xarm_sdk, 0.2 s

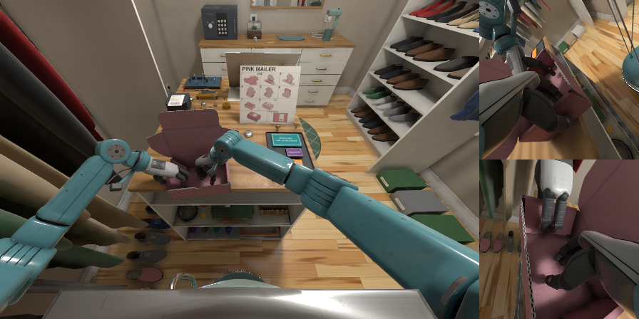R 472 127 22, -20 2 -98, 57 81 -11, 34, tips 15 22 125, 21 71 125, 4 72 125. L 445 243 39, 11 3 -99, -16 99 1, 37, tips 15 -23 124, 21 -74 125, 4 -76 125. Base. Head 0 50. Camera 126 -1 553, 64 0 -76, 0 -100 0
right.set_servo_cartesian([471.5, 126.6, 21.8, -173.8, -10.0, 143.6])
right.set_gripper_position(303)
right.move_thumb(15.4, 22.0, 124.7)
right.move_index(21.2, 70.9, 125.1)
right.move_middle(4.0, 71.6, 125.2)
left.set_servo_cartesian([444.7, 242.7, 39.3, 179.5, 6.3, -171.1])
left.set_gripper_position(330)
left.move_thumb(15.3, -22.9, 123.5)
left.move_index(21.2, -74.4, 125.2)
left.move_middle(4.4, -75.9, 124.8)
base.move(0.0, 0.0, 0.0)
head.move(-0.1, 50.0)

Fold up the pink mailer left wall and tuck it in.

right.set_servo_cartesian([470.9, 126.1, 14.3, -173.0, -10.3, 143.4])
right.set_gripper_position(387)
right.move_thumb(15.3, 22.0, 124.7)
right.move_index(21.2, 71.0, 125.0)
right.move_middle(3.4, 89.5, 129.1)
left.set_servo_cartesian([444.7, 246.7, 36.3, 179.5, 6.2, -171.1])
left.set_gripper_position(233)
left.move_thumb(16.3, -29.9, 122.5)
left.move_index(21.3, -67.4, 124.2)
left.move_middle(4.4, -72.9, 124.0)
base.move(0.0, -0.2, 0.0)
head.move(-0.1, 49.9)
